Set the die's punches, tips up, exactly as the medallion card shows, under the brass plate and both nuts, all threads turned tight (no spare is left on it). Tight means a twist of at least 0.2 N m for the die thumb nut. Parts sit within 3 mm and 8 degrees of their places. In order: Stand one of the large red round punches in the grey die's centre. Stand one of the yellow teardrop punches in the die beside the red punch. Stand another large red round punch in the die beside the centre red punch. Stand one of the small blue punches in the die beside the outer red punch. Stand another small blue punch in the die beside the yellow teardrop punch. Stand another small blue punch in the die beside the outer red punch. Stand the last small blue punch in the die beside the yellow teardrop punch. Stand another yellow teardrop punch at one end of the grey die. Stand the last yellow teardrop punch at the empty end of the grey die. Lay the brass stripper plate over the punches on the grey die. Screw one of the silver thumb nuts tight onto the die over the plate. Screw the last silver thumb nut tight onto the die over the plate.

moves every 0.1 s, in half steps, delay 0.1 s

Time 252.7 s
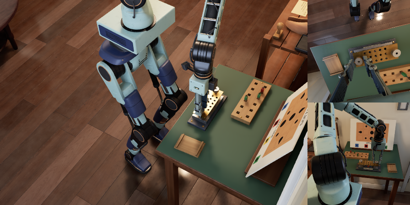C550 R528771472500600498549502587033e543653546

R503498499499390502500e476470486
R501498498499382502500
R502500501499380502500
R500500500499380502500e470470480
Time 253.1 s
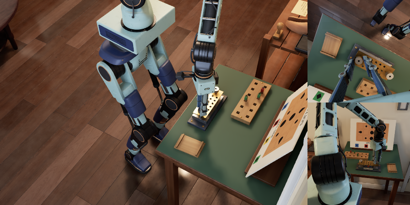C550 R528771472500600498472502596033e539647542

R500500500499380502500
R500500500499382502500
R500498500499380502500e466474476
R500498500501382503500
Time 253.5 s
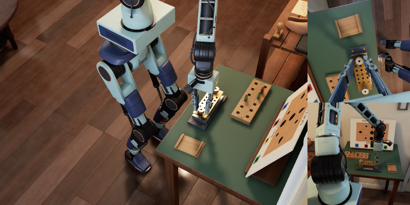C550 R528771472500600497407501537033e531640538

R500500500501380503500
R501500498499380502500
R500500500499382502500
R500500500501382503500e468484479
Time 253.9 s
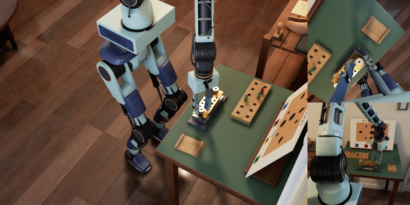C550 R529771472500600497413499451033e523635532

R500500500501382503500
R502500501501382503500
R500498500499382502500
R500498500499380502500
